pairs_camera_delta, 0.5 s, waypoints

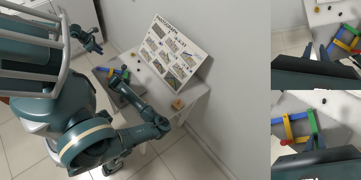R -70 -44 1028, 14 0 99, 98 13 -13, 14. L -223 -252 1093, 52 35 78, 18 85 -49, 27. Base. Camera 928, -4 -50 -87

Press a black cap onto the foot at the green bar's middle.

R: position x=+0 y=+0 z=+0 rotation rx=-0.1 ry=+0.0 rz=+0.0 grip=+15 | L: position x=+0 y=+0 z=+0 grip=+3 | base forward=+0 left=+0 turn_left=+0.0
